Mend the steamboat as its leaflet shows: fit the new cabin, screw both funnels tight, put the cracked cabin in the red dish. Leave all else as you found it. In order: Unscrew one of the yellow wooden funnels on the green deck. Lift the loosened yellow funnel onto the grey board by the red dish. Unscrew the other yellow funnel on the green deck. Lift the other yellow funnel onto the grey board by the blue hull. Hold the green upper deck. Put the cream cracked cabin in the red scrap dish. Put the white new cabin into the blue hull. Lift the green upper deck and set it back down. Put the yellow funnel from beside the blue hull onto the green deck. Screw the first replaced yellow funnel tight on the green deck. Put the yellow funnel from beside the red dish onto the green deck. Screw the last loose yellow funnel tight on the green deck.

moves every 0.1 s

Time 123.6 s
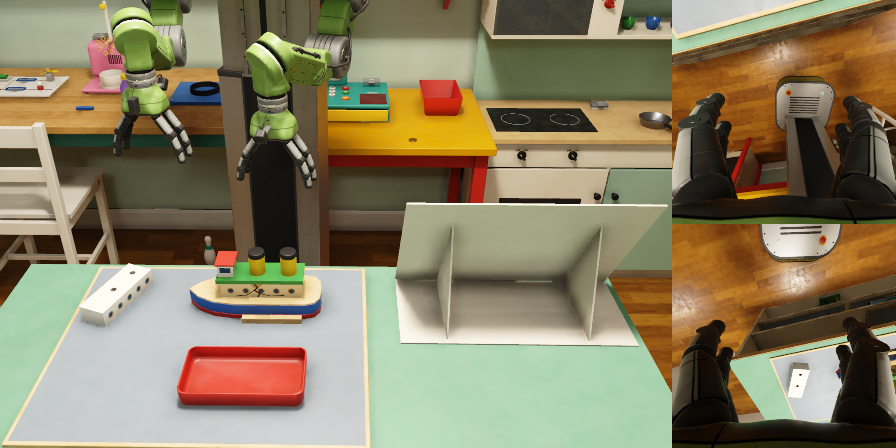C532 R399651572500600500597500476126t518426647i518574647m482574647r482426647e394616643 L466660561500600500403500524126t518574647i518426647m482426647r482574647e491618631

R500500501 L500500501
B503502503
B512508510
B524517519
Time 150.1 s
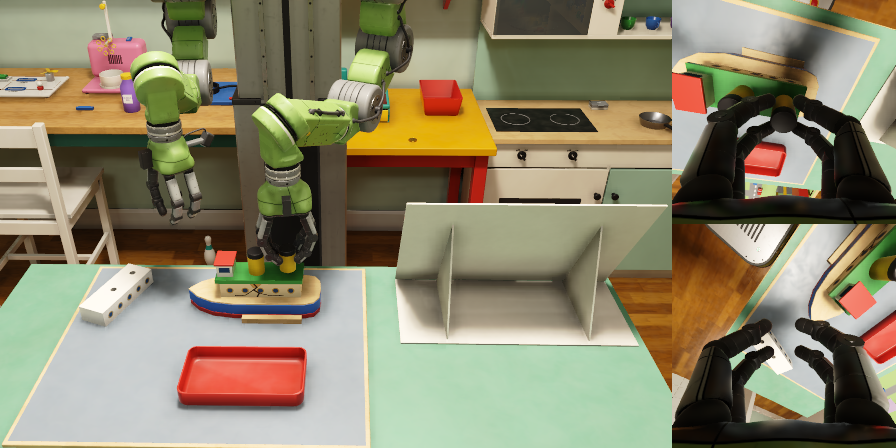C532 R423655517500600500566500425025t518480646i518520647m482520647r482479647e419620589 L475668500500600500600500508019t518517647i518483647m482483647r482517646e507624568

L501499501500553500500
L500500501500553500500
L500500501500553501500
L500500501500553500500
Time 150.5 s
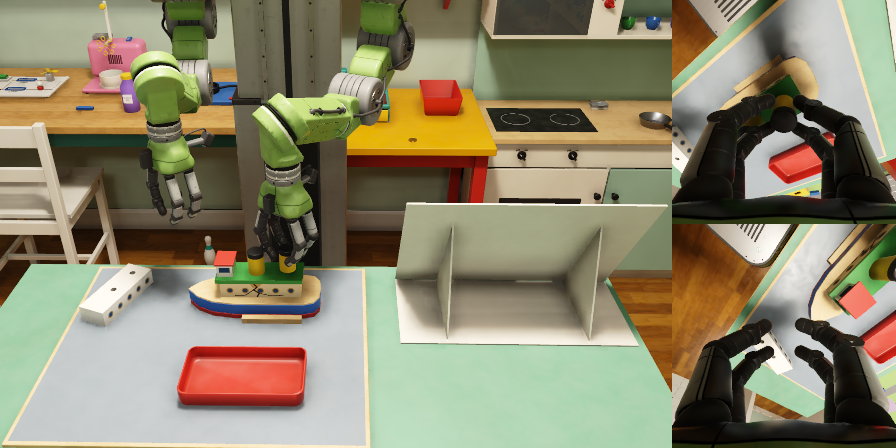C532 R423655517500600500566500425025t518480646i518520647m482520647r482479647e419620589 L475668500500600500576501435019t518517647i518483647m482483647r482517646e507620569

L500499500499553500500
L500499501499553500500
L501500502500554500500
L500500501500554500500
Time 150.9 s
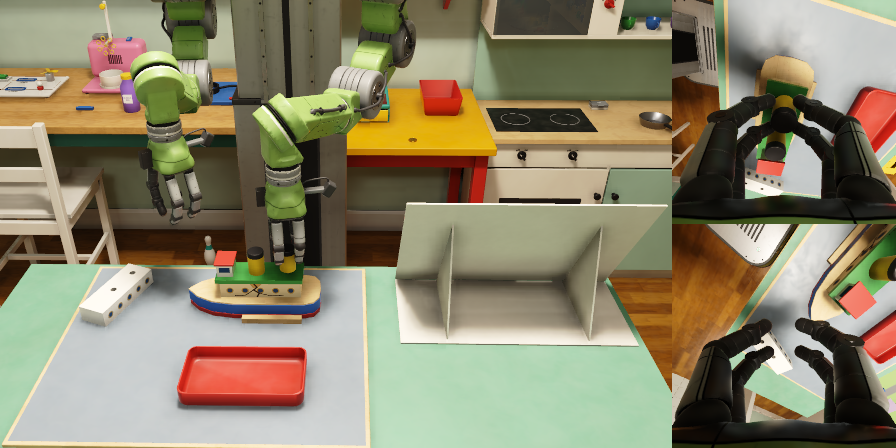C532 R423655517500600500566500425025t518480646i518520647m482520647r482479647e419620589 L475668500500600500508500400019t518517647i518483647m482483647r482517646e507617569

L500499501500553500500
L500499501500552500500e500497501
L500500501499553500500
L500500501499553500500e500501500
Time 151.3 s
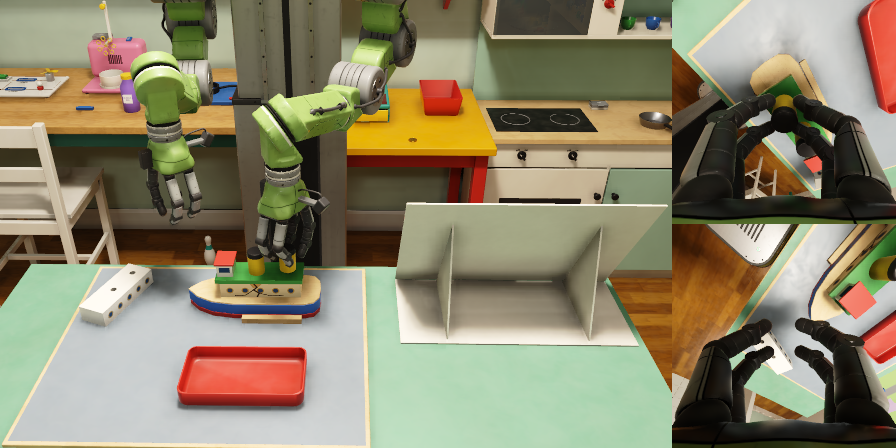C532 R423655517500600500566500425025t518480646i518520647m482520647r482479647e419620589 L475668500500600500436500423019t518517647i518483647m482483647r482517646e508615570

L500499501500553500500
L501499501500553500500
L501500501500549500500
L501500501500531500500
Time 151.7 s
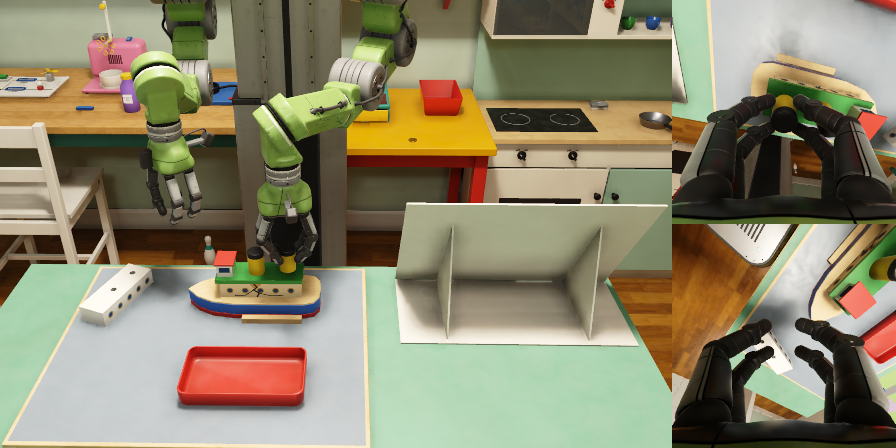C532 R423655517500600500566500425025t518480646i518520647m482520647r482479647e419620589 L475668500500600500401500488019t518517647i518483647m482483647r482517646e508613570

L500499501500512500500
hold
hold
Lt500497500i500503500m500503500r500498500
Lt500495500i500505500m500505500r500496500
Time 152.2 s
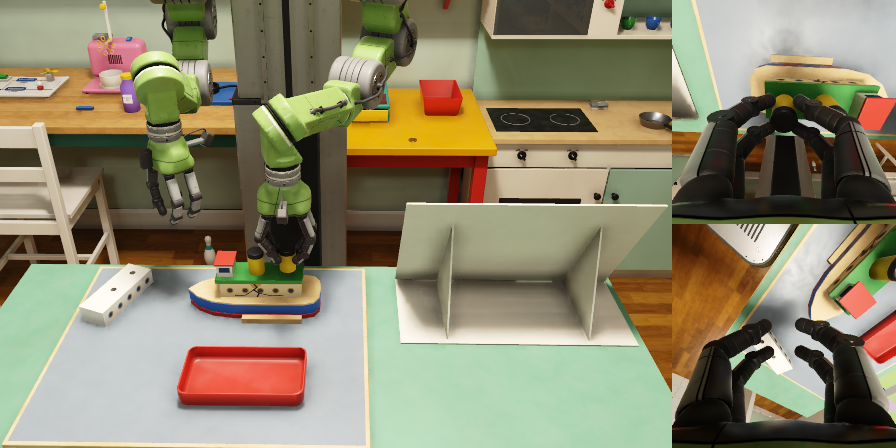C532 R423655517500600500566500425025t518480646i518520647m482520647r482479647e419620589 L475668500500600500400500499017t518516647i518483647m482483647r482517646e508613570

L500500501500499500500t500495500i500505500m500505500r500496500
Lt500495500i500505500m500505500r500495500
L500499501500499500500t500499500i500506500m500505500r500495500
L501499501500499501500i500501500m500505500r500495500
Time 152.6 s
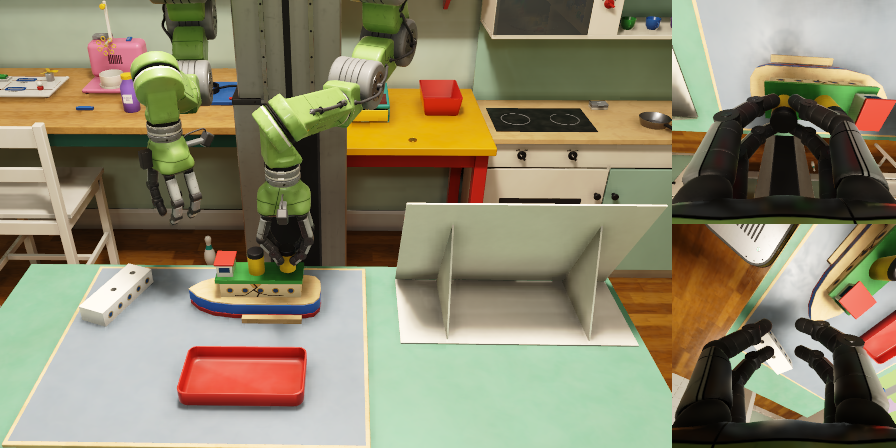C532 R423655517500600500566500425025t518480646i518520647m482520647r482479647e419620589 L475668500500600500400500498008t518512647i518488647m482488647r482512647e508613570

L501499501500498501500t500498499i500502499m500501499r500499500
L500500501500496500500t500494498i500507497m500505497r500496498
L500500501500487499500t500491497i500511496m500509496r500491496
L500499501500477500500t500492497
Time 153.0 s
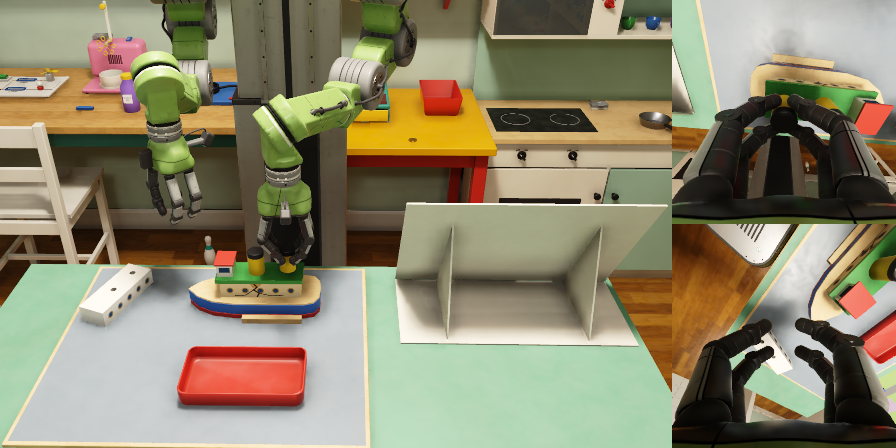C532 R423655517500600500566500425025t518480646i518520647m482520647r482479647e419620589 L475668500500600500401500488004t519510647i518490647m482490646r482509646e508613570

L500499501500463500500i500510496m500509497
L500499501500452500500r500492497
L500498501500447500500t499493497m500509496
L500498501500446500500i500511495m500510496r500490496
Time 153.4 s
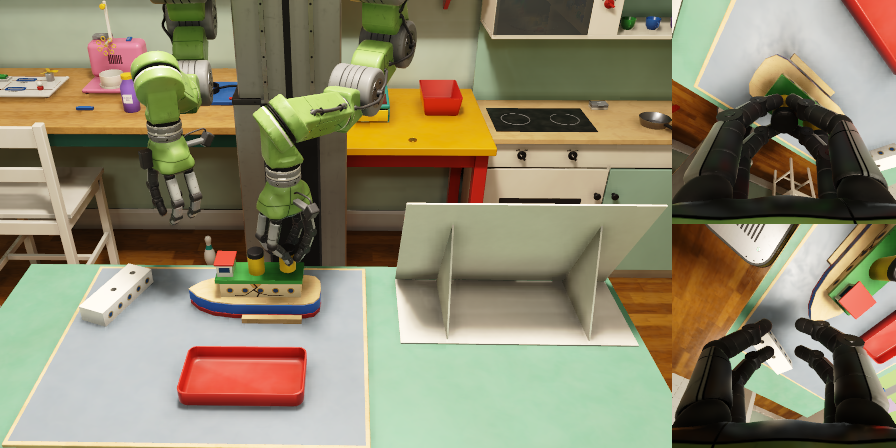C532 R423655517500600500566500425025t518480646i518520647m482520647r482479647e419620589 L475668500500600500427500432002t519509646i518491646m482492646r482509646e507617569

L500499501500445500500t499491496i500513494m500511495r500489495
L500498501500445500500m500512495r500488495
L501498500500445500500
L501499500500446500500
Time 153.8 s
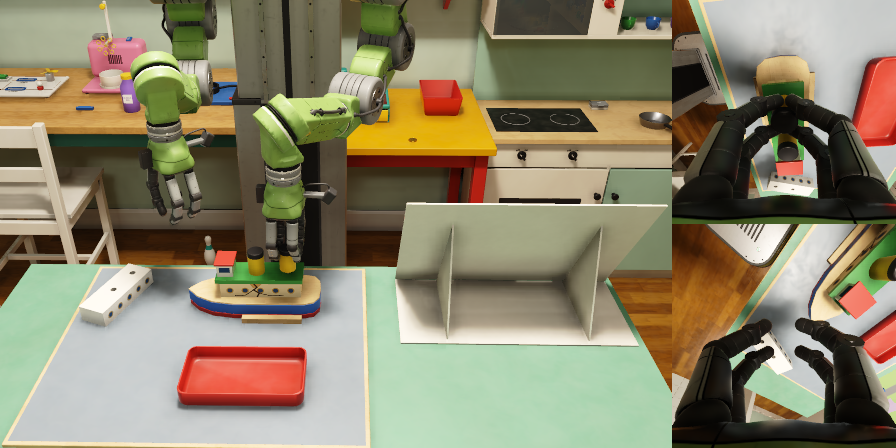C532 R423655517500600500566500425025t518480646i518520647m482520647r482479647e419620589 L475668500499600500498500400000t519508646i518492646m482492646r482508646e507621569

L501499500500446500500
L500498501500445500500
L500498501500445500500
L501499501500445500500
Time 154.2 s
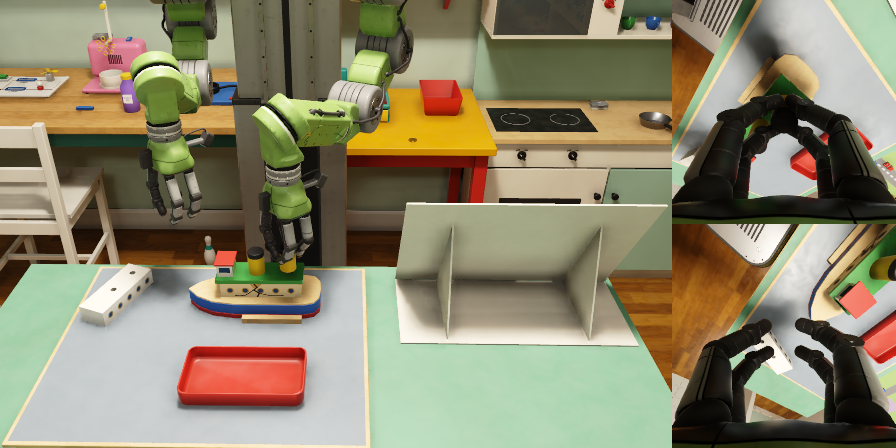C532 R423655517500600500566500425025t518480646i518520647m482520647r482479647e419620589 L475668500500600500571500429000t519508646i518492646m482492646r482508646e507625568

L501498501501446500500
L500498501501446500500
L500499500500446500500e499502498
L500499501500446500500
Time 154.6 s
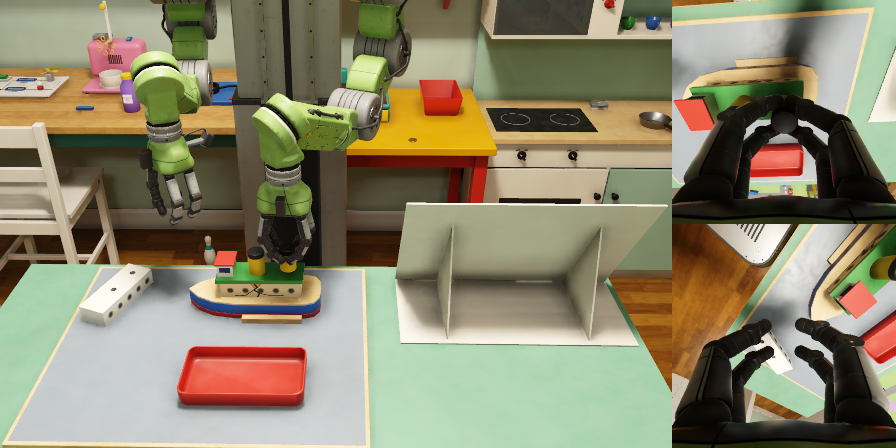C532 R423655517500600500566500425025t518480646i518520647m482520647r482479647e419620589 L475668500500600500600500501000t519508646i518492646m482492646r482508646e506628567

L501498501500446500500e500500498
L500498501500445500500e500499499
L500499501500445500500e500499499
L500498501500445501500e500499499
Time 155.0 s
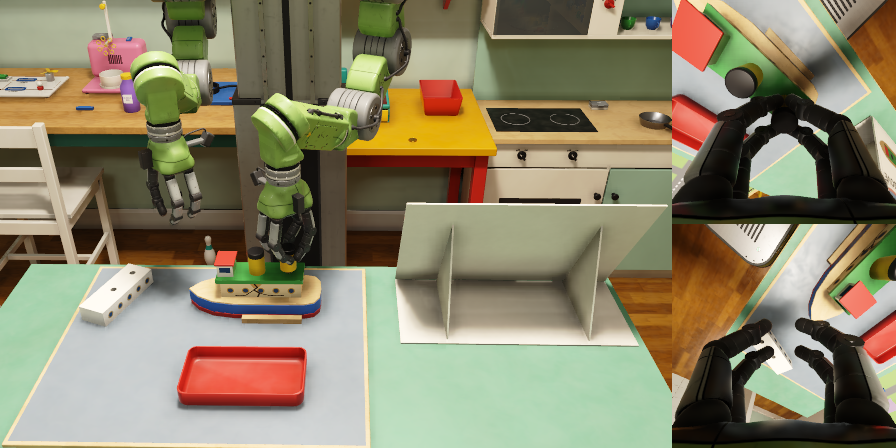C532 R423655517500600500566500425025t518480646i518520647m482520647r482479647e419620589 L475668500500600500569500572000t519508646i518492646m482492646r482508646e506628567

L501498501500445501500e501499499
L501499501500445500500e500500498
L500500501500446500500
L500499501500450500500
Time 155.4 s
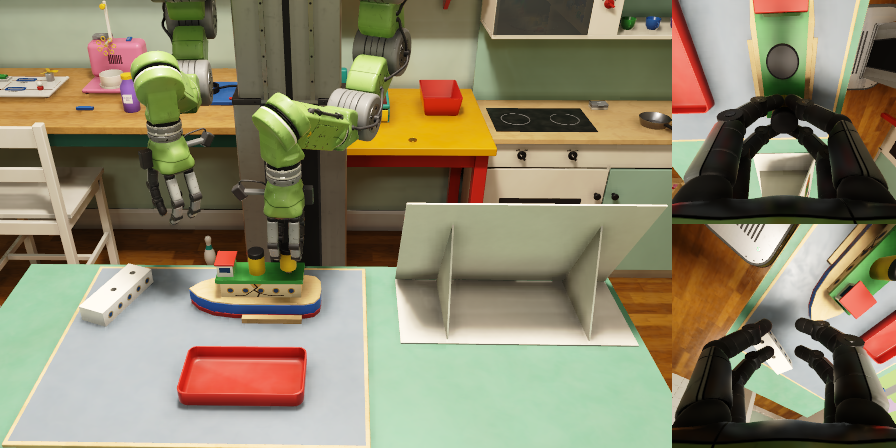C532 R423655517500600500566500425025t518480646i518520647m482520647r482479647e419620589 L475667500500600500496500600000t519508646i518492646m482492646r482508646e506629566

L500498501500468500500
L500496501
L500496501500498500500t499493497i500511495m500510495r500490495
L501496501t499494498i500509497m500508497r500492497
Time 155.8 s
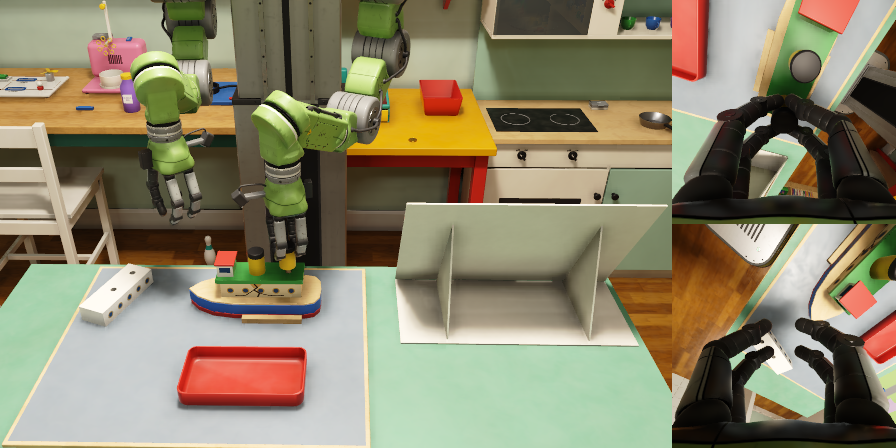C532 R423655517500600500566500425025t518480646i518520647m482520647r482479647e419620589 L475666500500600500468500595000t519508646i518492646m482492646r482508646e506630566

L501497501
hold
Lr500491496
L500499501
R501499500 L500498501
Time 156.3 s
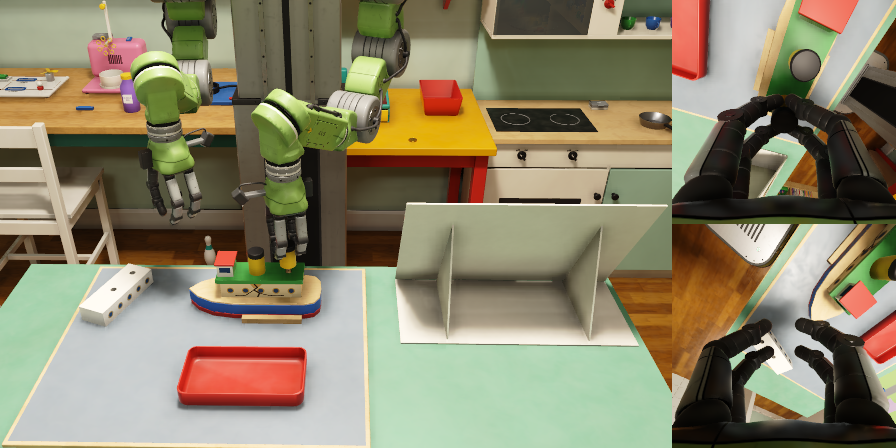C532 R423655517500600500566500425025t518480646i518520647m482520647r482479647e419620589 L475666500500600500468500595000t519508646i518492647m482492646r482509646e506629566

R507499498500502500500 L501494501
R515500495500506500500 L502489499
R525500490500514500500 L506489492500501500500
R534499486500524500500e505501481 L512492483500502500500
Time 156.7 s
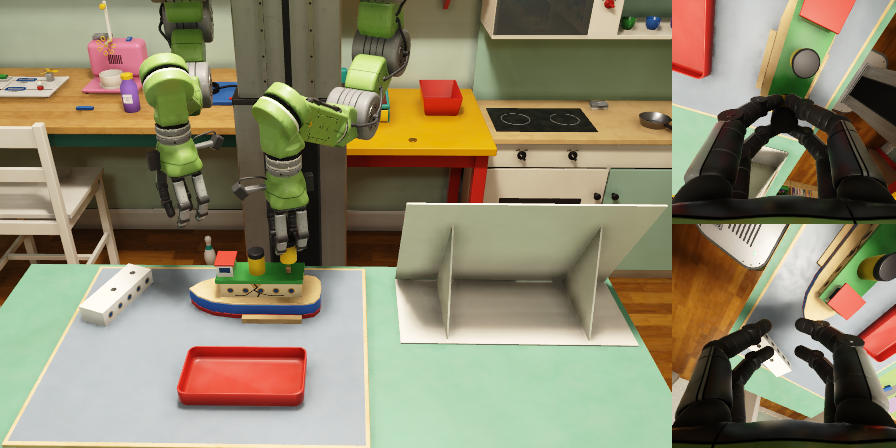C532 R429656514500600500558500418025t518480646i518521647m482520647r482479647e420620585 L476662499500600500469500595000t519508646i518492647m482492646r482509646e506627564

R544499481499533499500e509498476 L520495472500504500500
R551499478499538499500e513496472 L526497464500507500500
R552500479499539499500e517496472 L530498457500509500500t499493497i500511495m500509496r500490496
R548501481499535499500e518497473 L532501454499510500500i500512494m500511495r500489495e506488467
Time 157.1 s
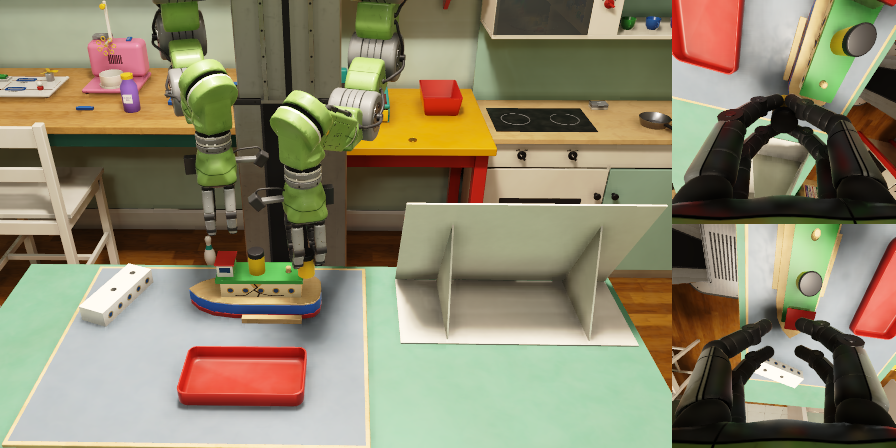C532 R448656505499600500510500400025t518479646i518521647m482521647r482479647e425619574 L486661484500600501478499597000t519508646i518492647m482492646r482509646e507623553

R538503485499527499500 L531507456499509500500t499491496i500513494m500512495r500488495
R528504489499517499500 L528514461499508500500i500514494m500513494r500487494
R516508495499509499500 L522524469498508500500
R506510499 L516532477498508500500
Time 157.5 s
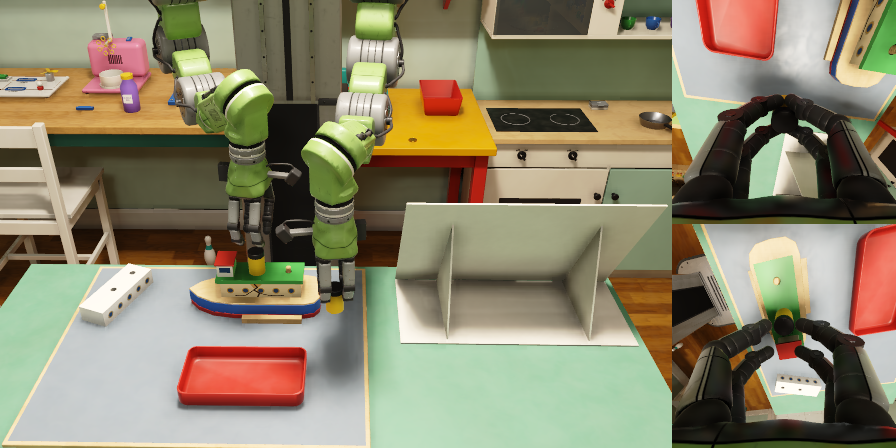C532 R461658500499600500482500402025t518479646i518521647m482521647r482479647e431620567 L498668466500600501490499599000t519508646i518492646m482493646r482509646e510620541

R501507501 L509536486498507500500
L505536493498505500500
L502530498
R499499501 L500521500499501500500
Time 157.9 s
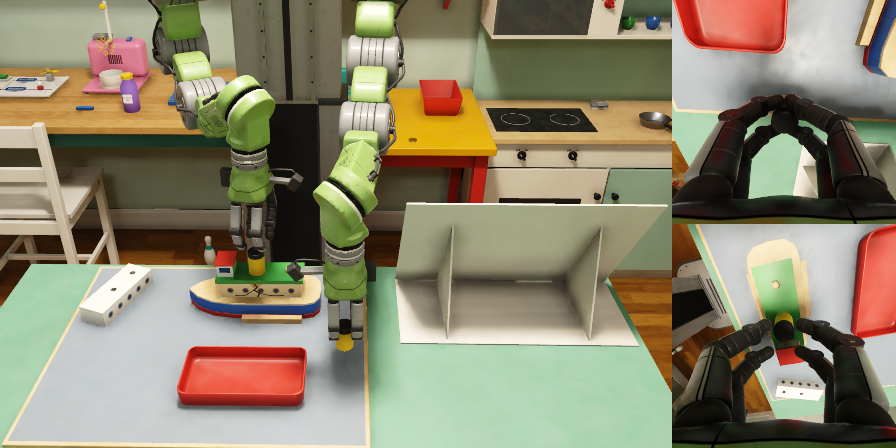C532 R462660500500600500481500402025t518479646i518521647m482521647r482479647e431622567 L501682462500600501497499600000t519507646i518492646m482493646r482509646e511624538

L499510501
Lt499493497i500511495m500510496r500489496
Lt499495498i500509496m500508497r500491497
Lr500491496
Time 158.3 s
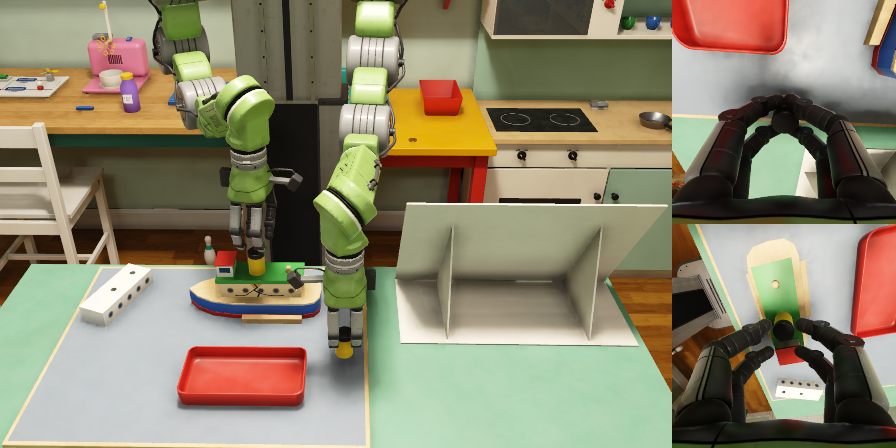C532 R461660500500600500481500402025t518479646i518521647m482521647r482479647e431622567 L501685462500600500498500600000t520507646i518493646m482493646r482509647e511625539

Lt499494498
Lr500490496
L500500501
R500499502
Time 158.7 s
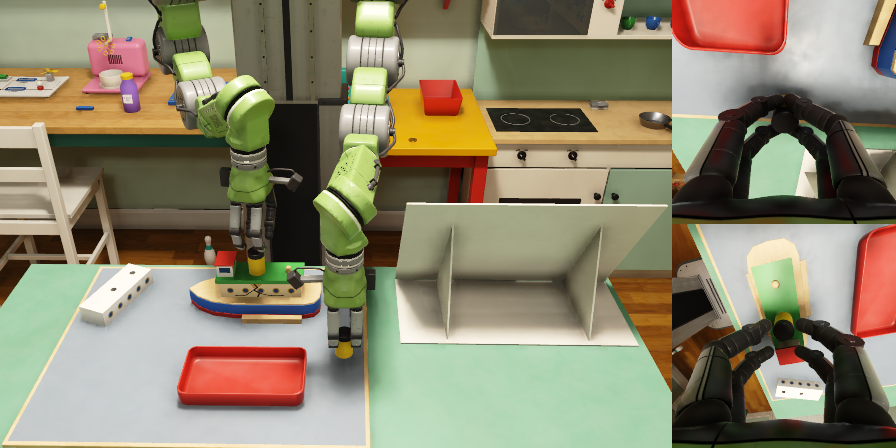C532 R461660500500600500481500402025t518479646i518521647m482521647r482479647e431622567 L501685462500600500498500600000t520506646i518492646m482493646r482509646e511625539

hold
hold
hold
R499504501500501500500t500502500i500496499m500496499r500504499 L500503501
R499508501500502500500t500510497i500485495m500486495r500515495 L500507501
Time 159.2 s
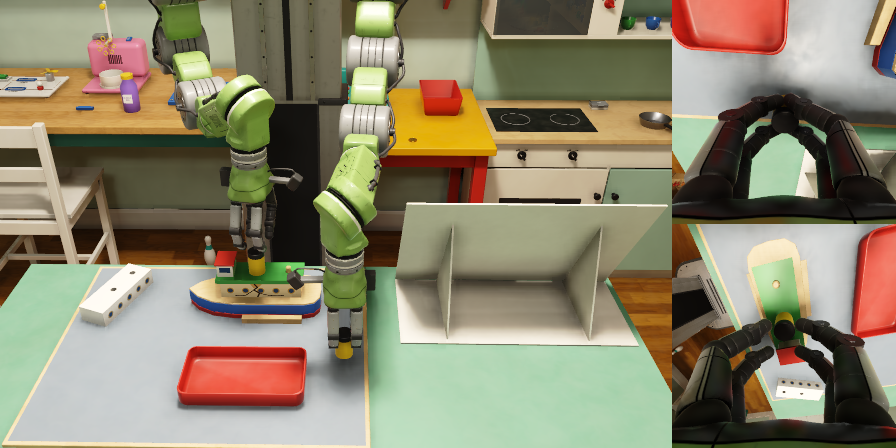C532 R461661500500600500481500402024t518480646i518520647m482520647r482480647e430622567 L501686462500600500498500600000t520506646i518492646m482493646r482509647e511625539

R499512501500503500500t500502499i500496499m500496499r500504499 L500509501
R499514500500503500500t500509496i500487495m500487495r500513495 L499507501
R499513501t500496502i500506503m500506503r500494503 L499503501
R500509501
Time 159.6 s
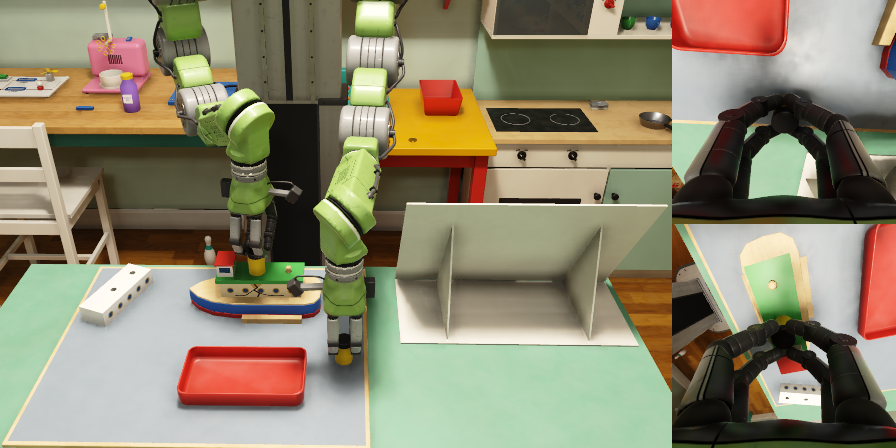C532 R461666500500600500477500403006t518487644i518509643m482509643r482490643e430626567 L501689462500600500498500600000t520506646i518492646m482493646r482509646e511625539

R500505502i500509504m500510504r500490504 L500500501
R500502501i500505501m500504501r500495501
Ri500502500r500498500
hold
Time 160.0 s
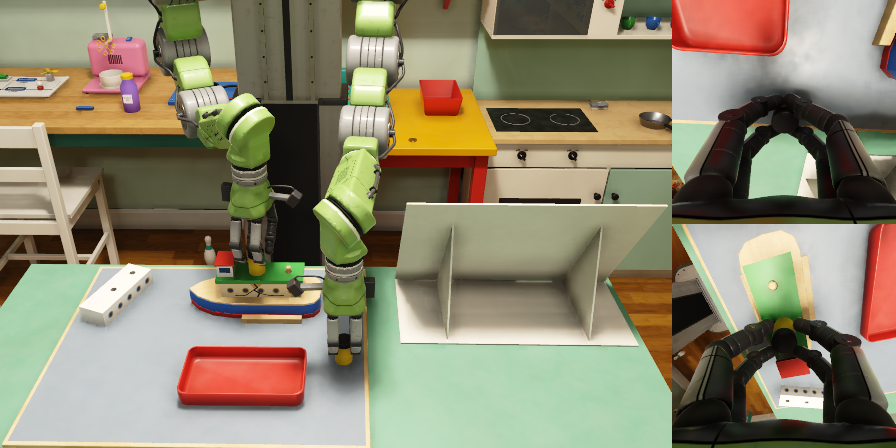C532 R461668500500600500477500403020t518482647i518518647m482518647r482481647e430627567 L501689462500600500498500600000t520506646i518492646m482493646r482509646e511625539

Rt500503500i500496500m500496500r500504500
Rt500505500i500494500m500494500r500506500 Lt499502499i500501498m500501498r500498498
Rt500505500 Lt499516500i500486500m500486500r500513500
R500499501500499500500t500505500i500494500m500494500r500506500 Lt499524500i500476500m500476500r500523500
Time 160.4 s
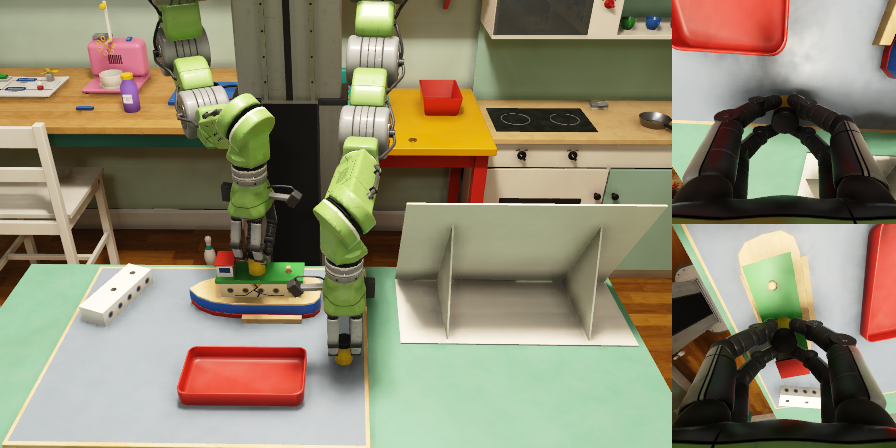C532 R461668500500600500477500403010t518487647i518513647m482513647r482487647e430627567 L501689462500600500498500600013t519515646i518486646m482487646r482515646e511625539

Rt500505500i500494500m500494500r500506500 L500497501t499524501i500475501m500475501r500524501
R500499501500499500500t500505500i500494500m500499500r500501500 L500491501i500484500r500515500
Rt500501500i500498499m500497499r500503499 L500484501t500505500i500494500m500493500r500506500
R500500501500498500500t500506497i500490495m500488495r500512495 L500478501r500501500
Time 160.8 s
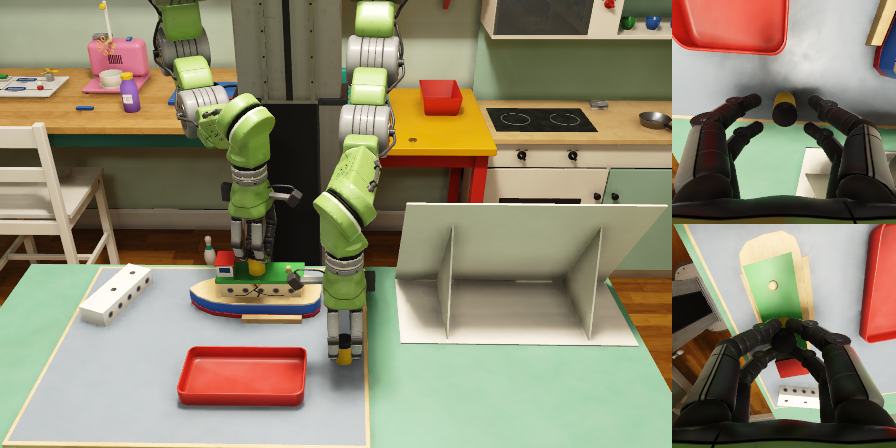C532 R461668500500600500479500402004t519490647i518510647m482512647r482488647e430627567 L501685462500600500498500600051t519534647i518467647m482467646r482533647e511625539

R500500501500496500500t500511494i500483491m500481491r500519491 L500474501
R500499501500488500500t500511494i500483491m500481491r500519491 L500475501
R500499501499477500500i500485493 L500480501
R500498502500463500500t499509496i500484492m500483492r500518492 L500488501
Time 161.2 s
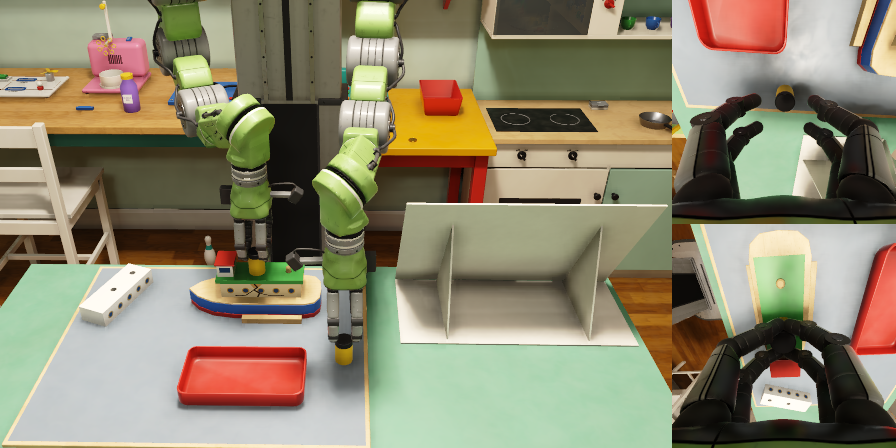C532 R461668500500600500503500400000t520494645i518507645m482506645r482492646e430626568 L501676462500600500498500600051t519533647i518467647m482467646r482533647e511623538

R500498502500452500500i500485493m500485493r500516492
R500499501500447500500i500483492m500484492r500517492
R500499501500447500500t499511495i500481490m500482490r500520490
R500498502500446500500t499513494i500478489m500479489r500522489e499488501 Le500500498
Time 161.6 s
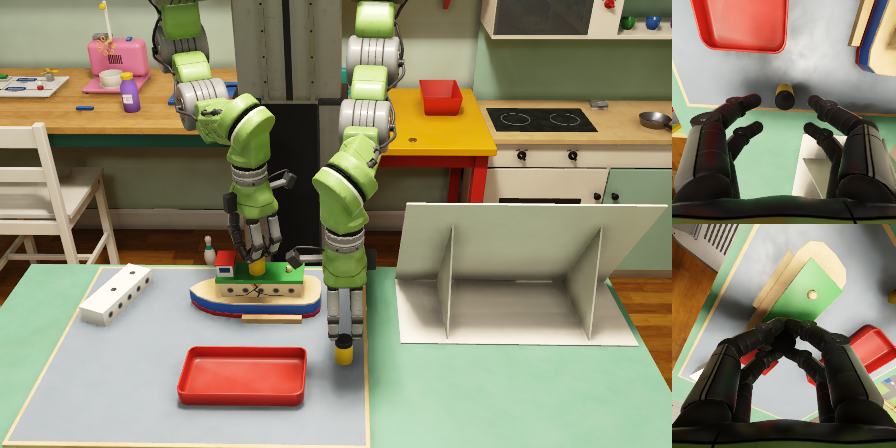C532 R461668500500600500571500430000t520494645i518507646m482506645r482492646e430623568 L501675462500600500498500600051t519533647i518467647m482467646r482533647e511622538

R500498502500446500500t499513493i500477488m500478488r500523487
R500499501500446500500t499513493r500523487
R500499501500446500500r500524487
R499499501500446500500
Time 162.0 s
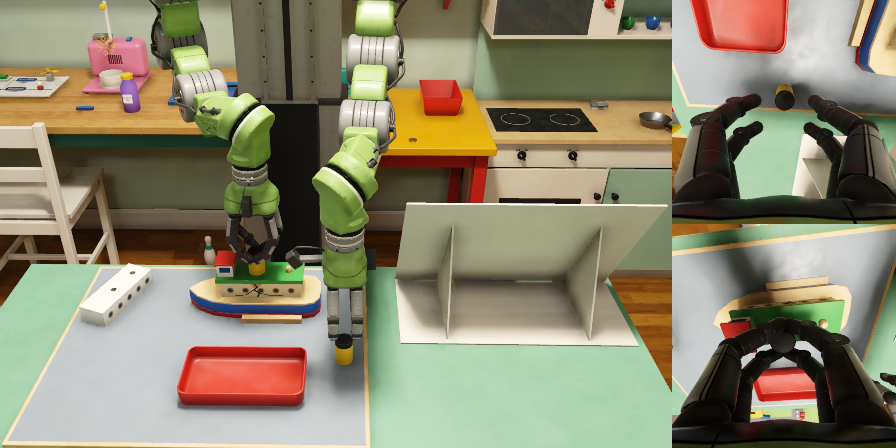C532 R461668500500600500600500502000t520495645i518507646m482505645r482492646e429619569 L501675462500600500498500600051t519533647i518467647m482467646r482533647e511622538

R499499501500446500500e499488501 Le500500499
R499499501499446500500
R499499501499446500500
R499499501500446500500e500498499
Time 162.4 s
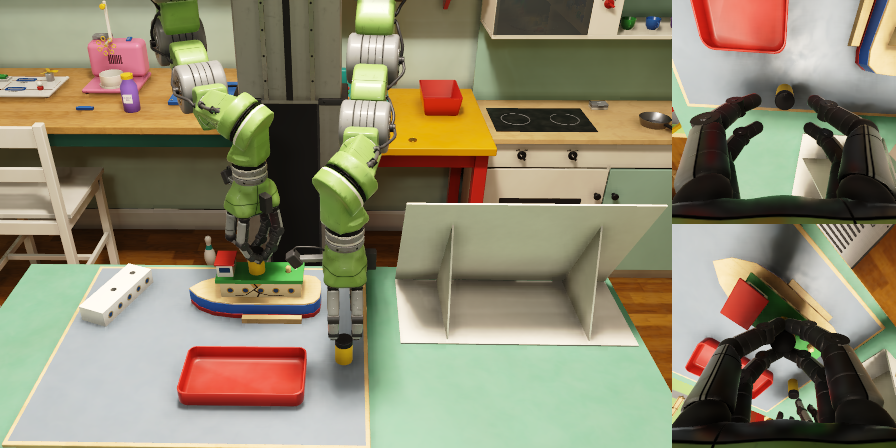C532 R461667500500600500569500572000t520495645i518507646m482505645r482492646e429615570 L501675462500600500498500600051t519533647i518467647m482467646r482533647e511622538

R499499500500446500500e501502498
R499499500499447500500
R500499500499446500500e500501499 Le501496499
R500499501500446500500
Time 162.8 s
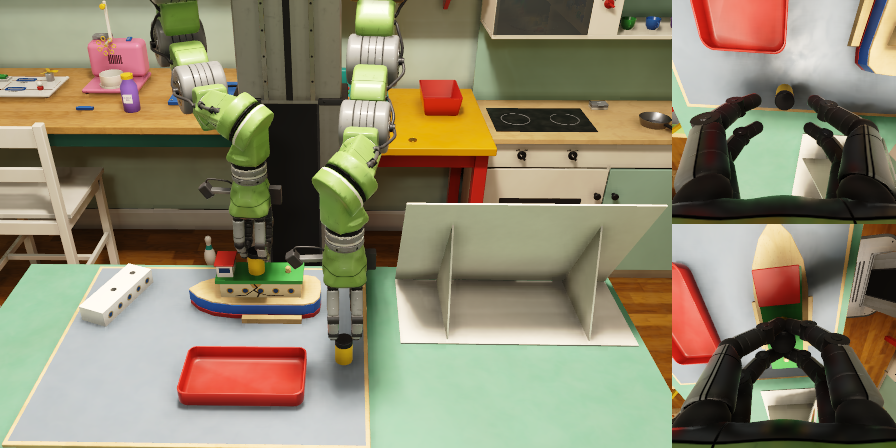C532 R461667500500600500497500600000t520495645i518507646m482505645r482492646e429615570 L501675462500600500498500600051t519533647i518467647m482467646r482533647e511622538

R500499500500446500500e501501499
R500499500499446500500
R500499501499446500500e500500500
R501499501500446500500e500501499
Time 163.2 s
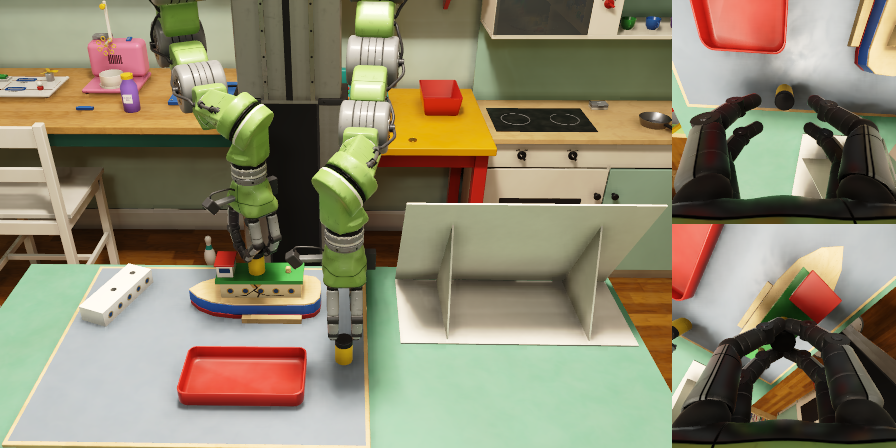C532 R461667500500600500428500569000t520495645i518507646m482505645r482492646e429615570 L501675462500600500498500600051t519533647i518467647m482467646r482533647e511622538

R501499501500446500500 Le500497499
R501499501500446500500e500500499
R501499501500446500500 Le500497500
R501498501500446500500e500504498
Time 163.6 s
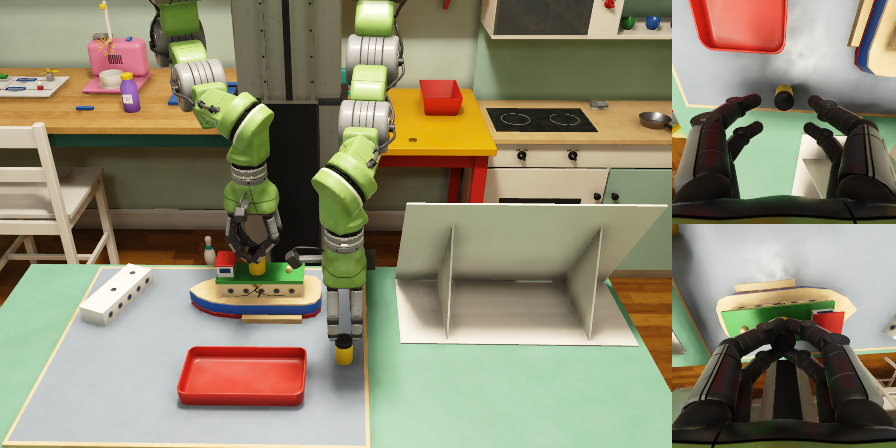C532 R461667500500600500400500497000t520495645i518507646m482504645r482492646e429614570 L501675462500600500498500600051t519533647i518467647m482467646r482533647e511622538

R501499501500446500500e501506498 Le500496499
R500499501500446500500
R500499502500450500500e500497500
R500499502500468500500
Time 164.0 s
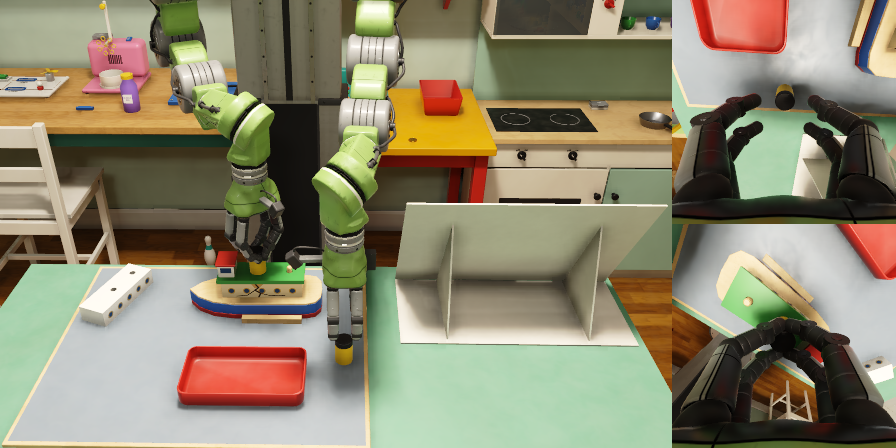C532 R461667500500600499428499431000t520495645i518507646m482504645r482492646e429614570 L501675462500600500498500600051t519533647i518467647m482466646r482533647e511622538

R500499502500487500500
hold
hold
R500499502500502500500
